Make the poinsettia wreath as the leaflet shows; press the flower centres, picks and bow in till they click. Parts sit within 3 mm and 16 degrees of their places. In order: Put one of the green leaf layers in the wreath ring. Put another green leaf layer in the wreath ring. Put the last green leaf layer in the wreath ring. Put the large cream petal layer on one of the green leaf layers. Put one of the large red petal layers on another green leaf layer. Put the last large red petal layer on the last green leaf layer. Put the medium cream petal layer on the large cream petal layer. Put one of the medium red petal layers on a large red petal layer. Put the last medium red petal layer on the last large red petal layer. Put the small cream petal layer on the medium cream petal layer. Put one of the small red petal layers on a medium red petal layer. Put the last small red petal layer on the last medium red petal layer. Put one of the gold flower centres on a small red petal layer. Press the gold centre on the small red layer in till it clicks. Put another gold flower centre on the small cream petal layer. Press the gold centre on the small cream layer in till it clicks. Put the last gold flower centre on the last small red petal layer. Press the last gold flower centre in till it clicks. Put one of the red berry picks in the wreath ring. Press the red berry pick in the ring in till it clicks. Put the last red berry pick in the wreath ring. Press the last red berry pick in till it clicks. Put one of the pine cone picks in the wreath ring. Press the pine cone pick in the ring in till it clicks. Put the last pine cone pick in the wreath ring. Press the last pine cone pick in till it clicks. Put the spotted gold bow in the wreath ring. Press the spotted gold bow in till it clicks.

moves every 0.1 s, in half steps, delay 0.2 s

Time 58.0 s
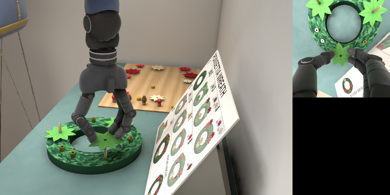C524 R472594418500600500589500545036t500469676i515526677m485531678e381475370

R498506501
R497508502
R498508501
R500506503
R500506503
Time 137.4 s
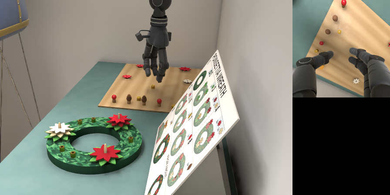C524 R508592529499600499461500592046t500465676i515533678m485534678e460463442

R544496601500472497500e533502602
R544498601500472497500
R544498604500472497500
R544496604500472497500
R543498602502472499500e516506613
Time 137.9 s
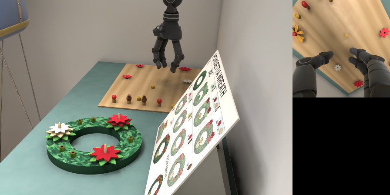C524 R521592556499600500437500578046t500465676i515533678m485534678e470463470

R544498601502472499500
R544498601500472497500
R543502599500472497500
R543508599500472497500
R540514594500474497500
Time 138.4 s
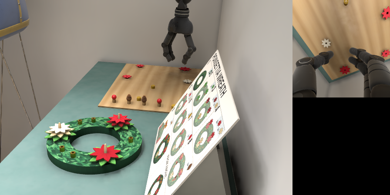C524 R534592584499600500419499558046t500465676i515533678m485534678e475465502

R533520582500478497500
R524524559500482497500
R514528534500486497500e491544557
R506526515500492497500e496544530
R501518502e500536510
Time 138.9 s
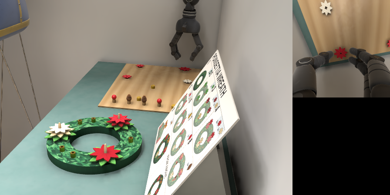C524 R544597607499600500408499538046t500465676i515533678m485534678e473473532

R499510498e501520504
R496506498
hold
R497502500
hold
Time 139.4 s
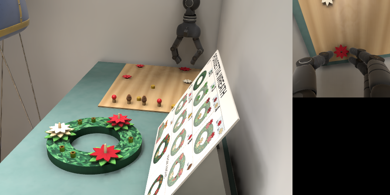C524 R546602609499600500406499535046t500465676i515533678m485534678e472478535

hold
hold
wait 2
R496498498
hold
hold
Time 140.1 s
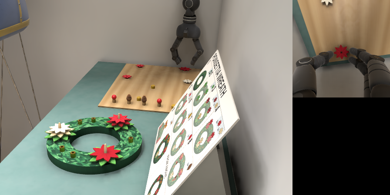C524 R546603609500600500406500535046t500465676i515533678m485534678e473479534

hold
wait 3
R497512502
R495524503499498498500
R495528503
R497522502
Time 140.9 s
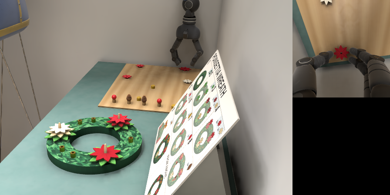C524 R545605609500600500406500535046t500465676i515533678m485534678e473480534

R496514501
R496506501
hold
hold
hold
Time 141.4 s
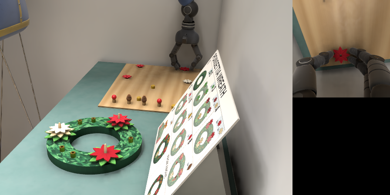C524 R545610609500600500406500534046t500465676i515533678m485534678e472483536

Rt500507501i500491500m500492500
Rt500511501i500488500m500488500
Rt500511500i500488500m500488500
Rt500511500i500489500m500488500
Rt500502499i500499499m500499499
Rt500506498i500496498m500496498
Rt500508497i500495498m500495498
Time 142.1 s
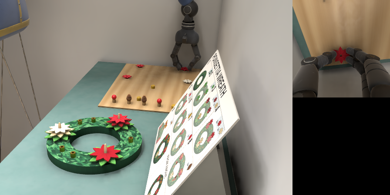C524 R545609609500600500406500534024t500476677i515522679m485523679e472483536

Ri500494499m500494499
Rt500508498i500494499m500493499
Rt500508498
Rm500493498
R497500500
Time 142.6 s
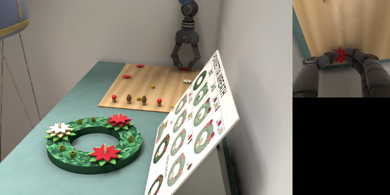C524 R545609609500600500406500534019t500479676i515519678m485522678e472483536

R497496500
R497484500
R497466500
R494448492
R489434478
R483432455
R477440436501498502500
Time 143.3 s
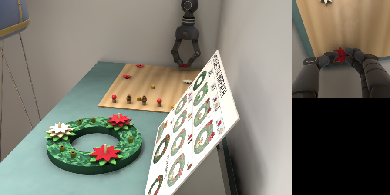C524 R545603609501600500406501534019t500479677i515519678m485522678e473479533

R470454419
R463468406e505462399
R461480400
R459490397500498503500
R461496396
